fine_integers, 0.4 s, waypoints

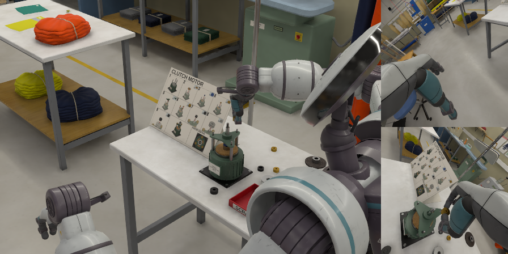R 766 -413 1008, -2 -1 -100, 74 -67 -1, 8, tips 25 37 132, 27 75 135, 9 55 79. L 635 436 1001, 0 0 -100, -100 0 0, 119, tips 21 13 152, 30 -130 154, 6 -130 154. Base. Camera -319 856 1924, 63 -60 -49, -69 -73 0
76633,-41325,100844,-28713,-12680,358,767,2455,3734,13244,2699,7544,13510,864,5539,7885,63513,43593,100098,22216,-22211,-36,11900,2136,1349,15194,2995,-12958,15361,580,-13009,15449,0,0,0

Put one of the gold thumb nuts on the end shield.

83989,-36594,98007,-28341,-13612,139,0,2544,4644,12891,2894,6449,12914,865,5541,7875,63480,43597,100098,22207,-22209,-2,11900,2136,1349,15194,2995,-12958,15361,580,-13009,15448,5,2,-3
